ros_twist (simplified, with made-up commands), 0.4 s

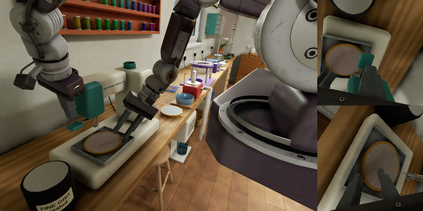R 475 113 106, 33 48 -81, 45 68 58, 34. L 540 243 207, 29 -20 -94, 94 25 24, 0. Camera 71 423 444, 56 -72 -42, -78 -63 4

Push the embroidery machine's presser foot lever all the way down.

right_twist: {linear: {x: -0.002, y: -0.003, z: 0.004}, angular: {x: 0.00, y: 0.00, z: 0.00}}
right_gripper: {position: 0.034}
left_twist: {linear: {x: 0.000, y: 0.000, z: 0.000}, angular: {x: 0.00, y: 0.00, z: 0.00}}
left_gripper: {position: 0.000}
